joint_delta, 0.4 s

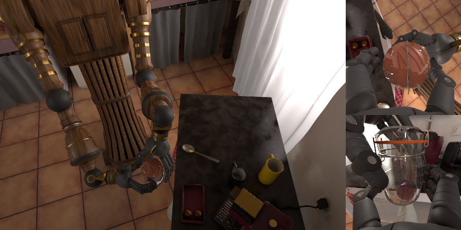R joints 42 -9 21 94 -67 -32, 686 98 1000, 28 96 -1, 96 -28 6, 74, tips 0 -49 145, 23 44 146, 0 42 146, -23 40 146. L joints 30 -8 85 12 -91 55, 686 104 1042, 38 -34 -86, -64 -77 1, 108, tips 0 63 145, 23 -62 147, 0 -62 147, -23 -61 147. Torso joints 907. Camera 1067 69 1870, -58 18 -79, 32 95 -2

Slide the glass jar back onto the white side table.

R494500512496500507485t500525497i500483498m500484498r500485498 L499500503500499500477t500488500i500513500m500513500r500513500
